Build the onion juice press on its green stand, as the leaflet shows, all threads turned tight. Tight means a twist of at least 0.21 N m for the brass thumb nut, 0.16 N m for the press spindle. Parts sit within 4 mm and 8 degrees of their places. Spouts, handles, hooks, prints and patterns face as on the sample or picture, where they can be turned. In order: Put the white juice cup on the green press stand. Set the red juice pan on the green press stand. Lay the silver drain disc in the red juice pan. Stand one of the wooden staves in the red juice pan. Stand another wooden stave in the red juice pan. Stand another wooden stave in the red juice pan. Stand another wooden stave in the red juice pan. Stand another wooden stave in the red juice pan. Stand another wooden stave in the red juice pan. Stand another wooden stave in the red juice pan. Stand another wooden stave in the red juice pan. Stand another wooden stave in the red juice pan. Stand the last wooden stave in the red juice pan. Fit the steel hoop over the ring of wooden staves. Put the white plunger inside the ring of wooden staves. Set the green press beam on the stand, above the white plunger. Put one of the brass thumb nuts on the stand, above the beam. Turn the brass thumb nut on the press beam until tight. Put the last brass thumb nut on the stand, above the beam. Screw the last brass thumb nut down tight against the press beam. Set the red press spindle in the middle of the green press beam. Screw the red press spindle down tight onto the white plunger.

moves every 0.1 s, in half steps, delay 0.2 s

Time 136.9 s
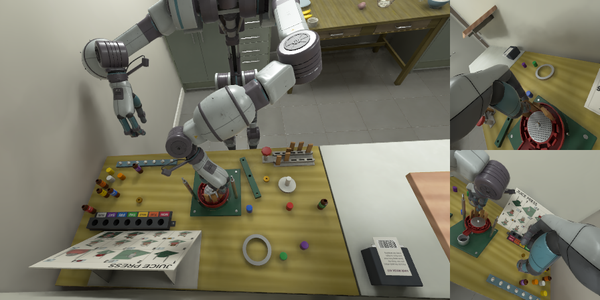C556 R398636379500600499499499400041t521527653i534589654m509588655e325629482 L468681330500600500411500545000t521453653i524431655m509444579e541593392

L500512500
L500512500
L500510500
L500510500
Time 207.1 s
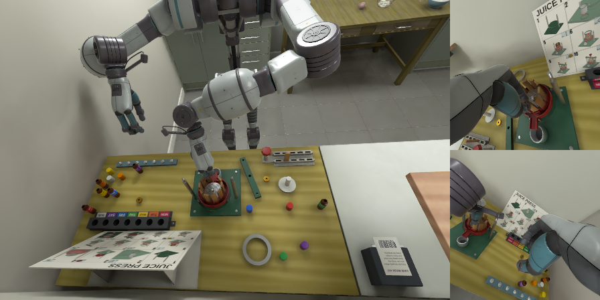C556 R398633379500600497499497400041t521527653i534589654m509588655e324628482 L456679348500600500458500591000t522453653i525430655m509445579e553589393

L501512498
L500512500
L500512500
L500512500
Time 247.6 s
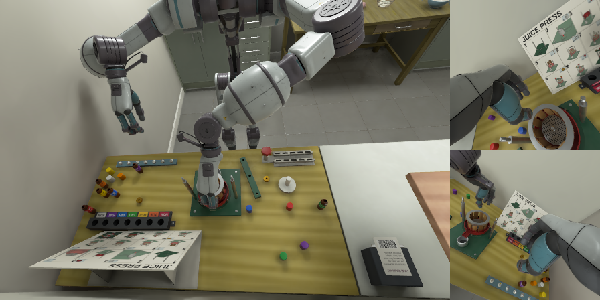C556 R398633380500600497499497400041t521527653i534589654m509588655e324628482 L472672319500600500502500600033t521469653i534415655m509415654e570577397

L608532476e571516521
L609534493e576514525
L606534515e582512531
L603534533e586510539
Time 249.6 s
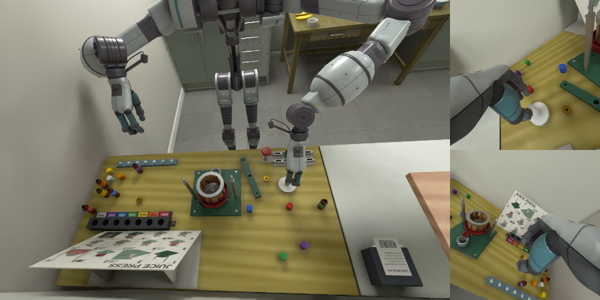C556 R398633379500600497499497400041t521527653i534589654m509588655e325628482 L540694349500600500502500600034t521469653i534415655m509415654e628587431

L503540503e494516492
L501540502e494520492
L499536502
L500526500
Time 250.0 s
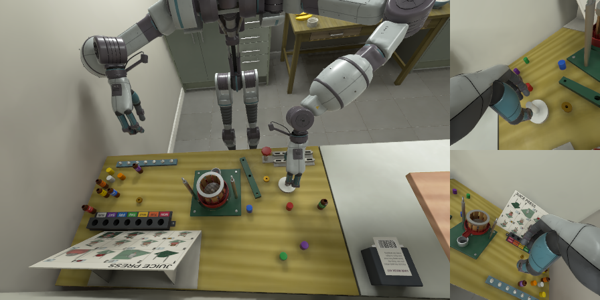C556 R398633379500600497499497400041t521527653i534589654m509588655e325628482 L540700349500600500502500600034t521469653i534415655m509415654e627590429

L501512498
hold
hold
Lt500497500i500502500m500501500
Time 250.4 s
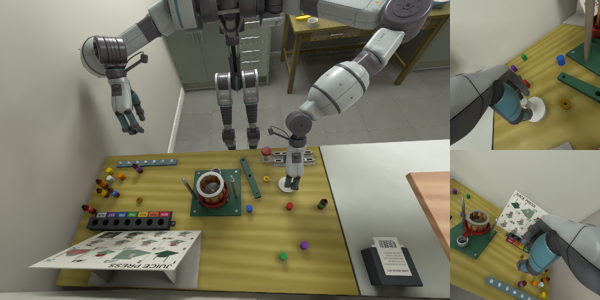C556 R398633379500600497499497400041t521527653i534589654m509588655e324628482 L540705349500600500503500600034t521469653i534415655m509415654e627592429

Lt500494500i500505500m500505500
Li500505500
Lt500495500i500505500m500505500
Lt500496500i500505500m500505500
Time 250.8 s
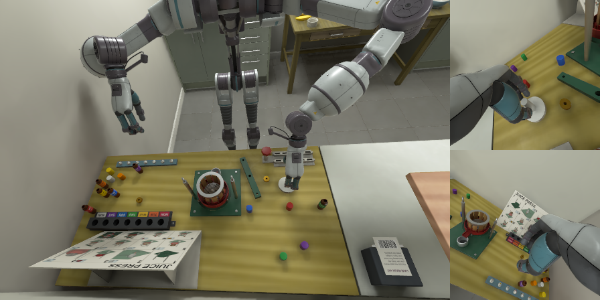C556 R398633379500600497499497400041t521527653i534589654m509588655e324628482 L540705349500600500503500600025t521464653i534419655m509419654e627592429

Lt500496500i500505500m500505500
Lt500496500i500506500m500505500
Lt500496500i500506500m500505500
Lt500499500i500501500m500501500
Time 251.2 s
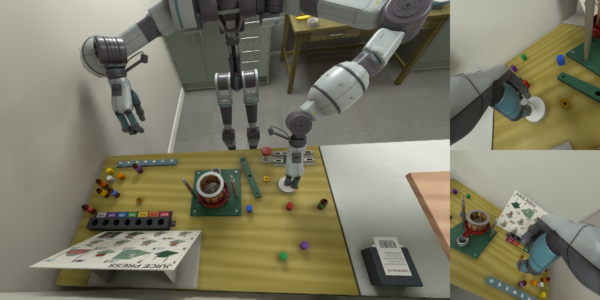C556 R398633379500600497499497400041t521527653i534589654m509588655e324628482 L540705349500600500503500600015t521460653i534425655m509425654e627592429

Lt501493498i499502499m500502499
Lt501487496i499505498m499504498
Lt502483494i499508497m499507496
hold
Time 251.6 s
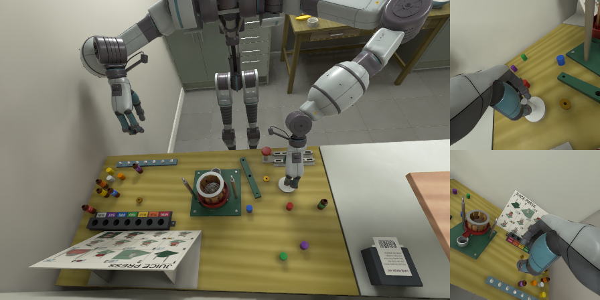C556 R398633379500600497499497400041t521527653i534589654m509588655e324628482 L540705349500600500503500600011t522458653i534426655m509426654e627592429

Li498509497m500508497
Lt501485496
hold
hold
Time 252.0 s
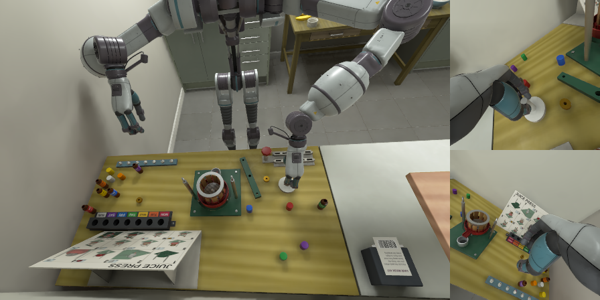C556 R398633379500600497499497400041t521527653i534589654m509588655e324628482 L540705349500600500503500600010t522457653i534427655m509427654e627592429

L500478500
L500458500
L500448500e506468508
L499450502e504466507
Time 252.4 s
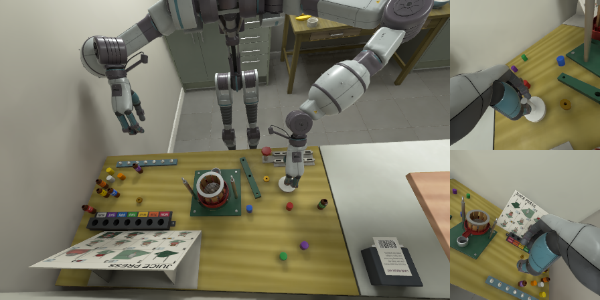C556 R398633379500600497499497400041t521527653i534589654m509588655e324628482 L540701349500600500502500600010t522457653i534427655m509427654e628590430

L498430501e509460513
L491410502e508454515
L465418519e497458503
L434436538e479468485
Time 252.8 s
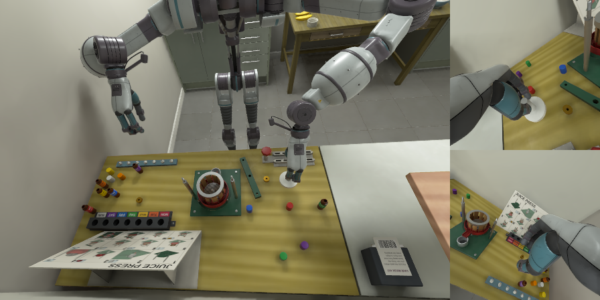C556 R398633379500600497499497400041t521527653i534589654m509588655e324628482 L540686350500600500503500600010t522457653i534427655m509427654e629582433

L409458552e464476466
L400470553e453482456
L396476552e444486450
L396472548e435484447
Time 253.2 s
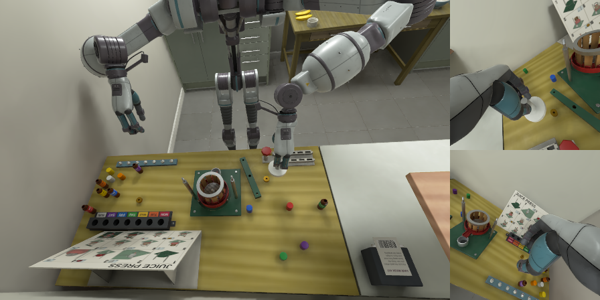C556 R398633379500600497499497400041t521527653i534589654m509588655e325628482 L520675361500600500502500600010t522457653i534427655m509427654e623577427

L393472536502500501500e424480441
L392468519e414478440
L390466496e407478442
L393462474e404478450
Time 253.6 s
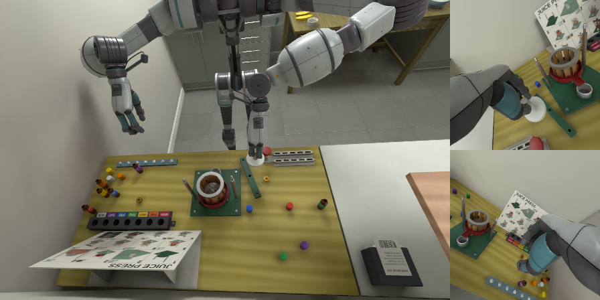C556 R398633380499600497499497400041t521527653i534589654m509588655e325628481 L497669367500600500502500600010t522457653i534427655m509427654e607573415

L402462451e408480458
L410462437e415484464
L418462427e420488467
L423462422e423490472
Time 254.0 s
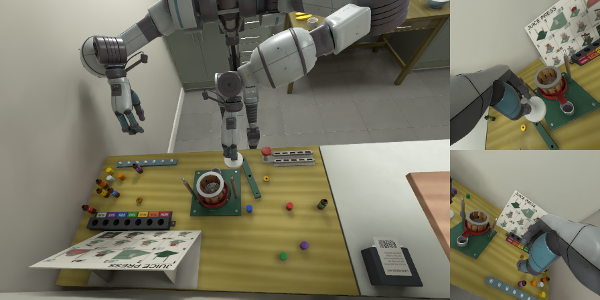C556 R398633379500600497499497400041t521527653i534589654m509588655e325628482 L479662358501600501502499600010t522457653i534427655m509427654e587568405

L429468424e427494478
L435480430e433502480
L452506446e447516482
L469532464e463526485
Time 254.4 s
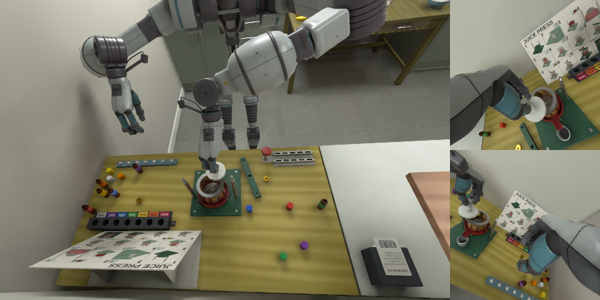C556 R398633379499600497499497400041t521527653i534589654m509588655e325628482 L461655341501600501502499600010t522457653i534427655m509427654e571567400

L489538482e482524490
L500532494e495520496
L502518501
hold
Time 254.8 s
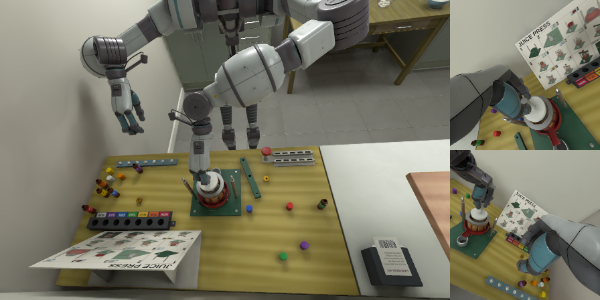C556 R398633379500600497499497400041t521527653i534589654m509588655e324628482 L459663337501600501502499600010t522457653i534427655m509427654e565572397

hold
hold
L501512498498500499500
L502524499
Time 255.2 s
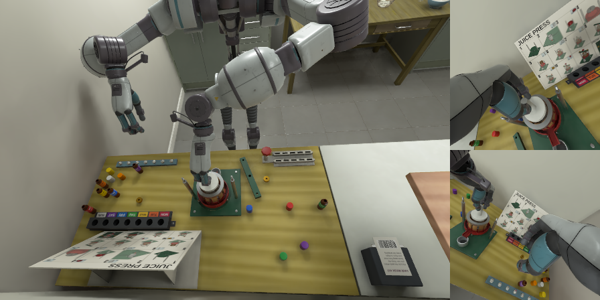C556 R398633380500600497499497400041t521527653i534589654m509588655e325628482 L459663337500600500502500600010t522457653i534427655m509427654e565573397

L502532501498500501500
L502528501
L502530501500500500500e495512496
L500530500
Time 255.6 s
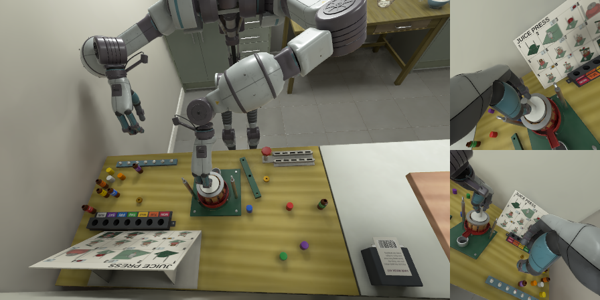C556 R398633379500600497499497400041t521527653i534589654m509588655e325628482 L459669337500600499502501600010t522457653i534427655m509427654e565576396

L498528499
L500530500
L500530500
L502530501
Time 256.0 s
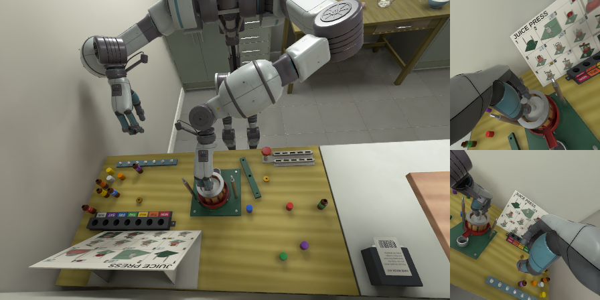C556 R398633379500600497499497400041t521527653i534589654m509588655e324628482 L459675337500600499502501600010t522457653i534427655m509427654e564580396

L500528500e494512498
L500526500
hold
hold
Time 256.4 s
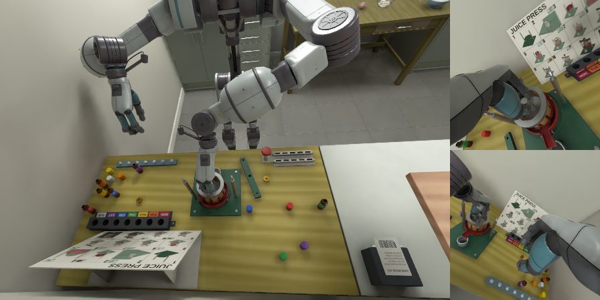C556 R398633379500600497499497400041t521527653i534589654m509588655e325628482 L459681337500600499502501600010t522457653i534427655m509427654e563583395

L502504501
hold
R500484500498500499500 L500500500
hold
hold
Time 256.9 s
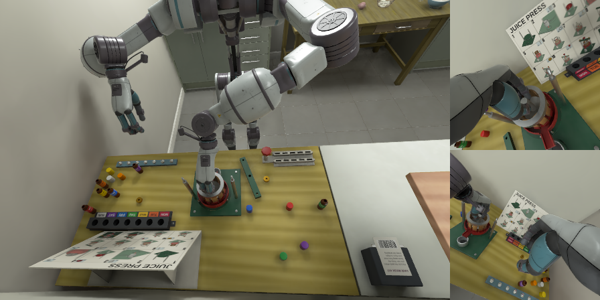C556 R398633380500600497499497400041t521527653i534589654m509588655e324627482 L459681337500600499502501600010t522457653i534427655m509427654e563583395

hold
Lt500487496m500506498
Lt500495498i499503499m500502499
Lt500501500i500499500m500500499
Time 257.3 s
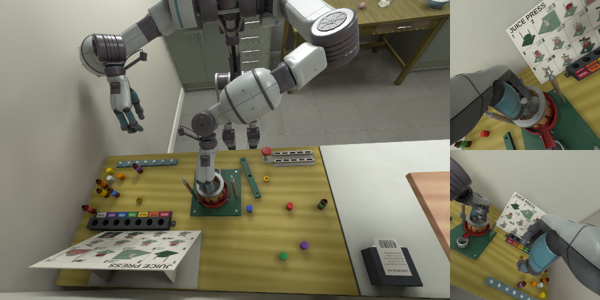C556 R398631380500600496499496400041t521527653i534589654m509588655e324627482 L459681337500600499502501600011t521458653i534427655m509427654e563583395

Lm500499500
Li500499500
Lt500501500i500499500m500499500
Lt500502500i500498500m500497500
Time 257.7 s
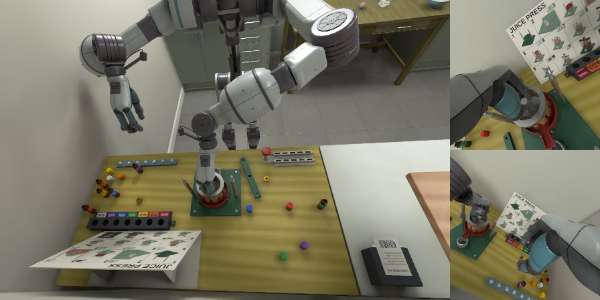C556 R398631380500600496499496400041t521527653i534589654m509588655e324627482 L459681337500600499502501600014t521459653i534425655m509425654e563583395

Lt500506500i500494500m500493500
Lt500507500i499492499m500491500
Lt500505500i500495500m500495500
Li500498500
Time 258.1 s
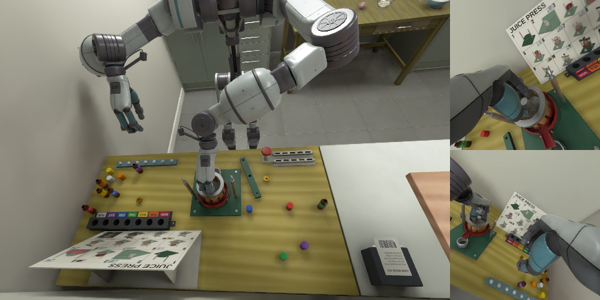C556 R398631380500600496499496400041t521527653i534589654m509588655e324627482 L459681337500600499502501600028t521466653i534418654m509417654e563583395

hold
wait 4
L499492498
L499484496
L499478496
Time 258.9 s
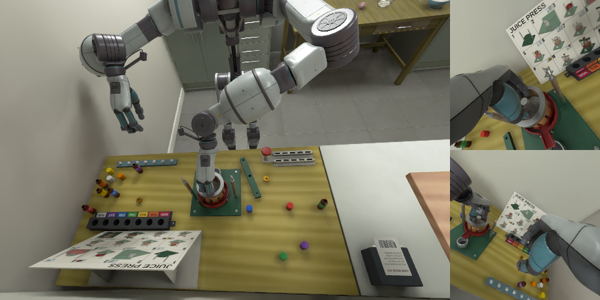C556 R398631380500600496499496400041t521527653i534589654m509588655e324627482 L459680337500600499502501600029t521467653i534417655m509417654e563583395

L501482498
hold
hold
hold
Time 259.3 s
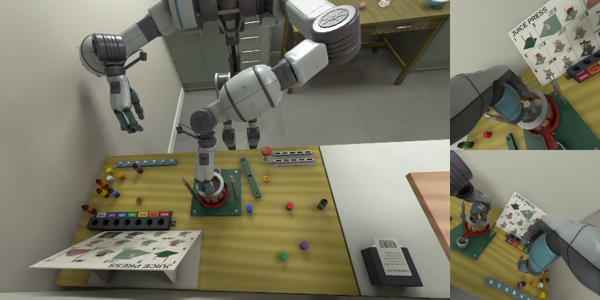C556 R398631380500600496499496400041t521527653i534589654m509588655e324627482 L459677337500600499502501600029t521467653i534417655m509417654e564581395

R500500500 L500492500t500504500i500497500m500497500
L501478504500502500500t500507500i500493500m500493500
L508452515500510500500t500507500i500493500e522464509
L516438530500520500500e543452517
L528462552500538500500e570466523
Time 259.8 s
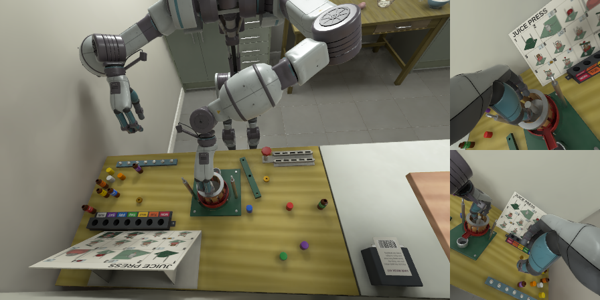C556 R398631379500600496499496400041t521527653i534589654m509588655e324627482 L459673338500600499505501600041t521473653i534411655m509411654e566578396

L541504573500552500500m500499500e590492527
L552532576502560501500e599508532
L557534567502564501500e597506538
L563532553502564501500e592498542
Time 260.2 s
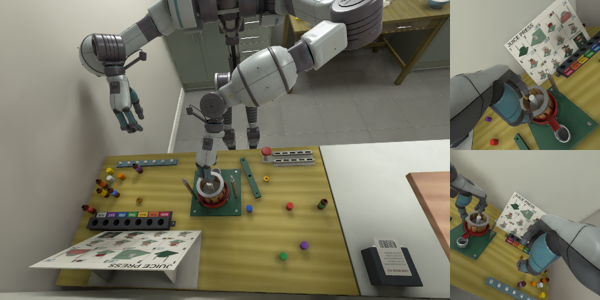C556 R398631380500600496499496400041t521527653i534589654m509588655e324627482 L467670351500600498539502592044t521474653i534410655m509409654e583574402

L569532540504562499500
L566524522504554499500e554468535
L558516507502544501500e525448527
L554514500502538501500e509446519
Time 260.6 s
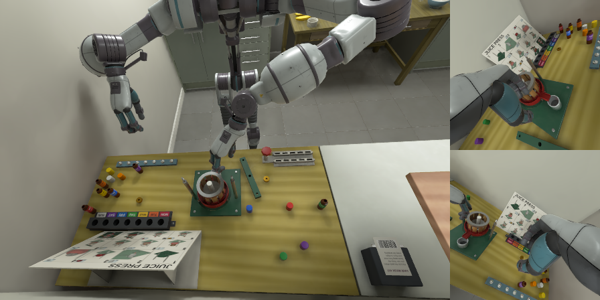C556 R398631380500600496499496400041t521527653i534589654m509588655e324627482 L481676360500600499575500566044t521474653i534410655m509409654e599571410

L554520495502534501500e518480516
L552532493502532501500e542540515
L552542495502530501500e559590518
L547552496501528498500e559614520
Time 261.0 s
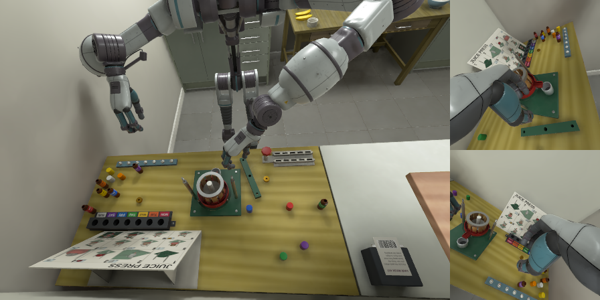C556 R397631380500600496499496400041t521527653i534589654m509588655e324627482 L492680360500600499590501544044t521474653i534409655m509409654e604568414

L535570496501520498500
L521588500500512500500
L507582498500506500500
L499564498
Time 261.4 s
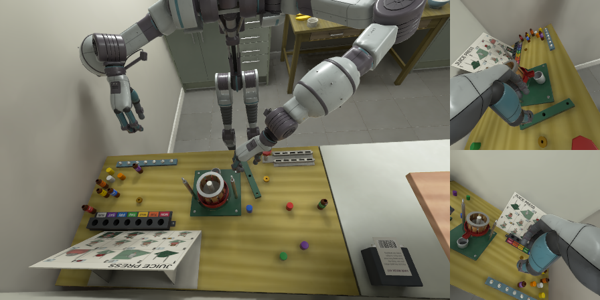C556 R399631380500600496499496400041t521527653i534589654m509588655e324627482 L499692360500600500595500531044t521474653i534409655m509409654e612589416

L498546499e488520492
L502530501
L502514501
hold
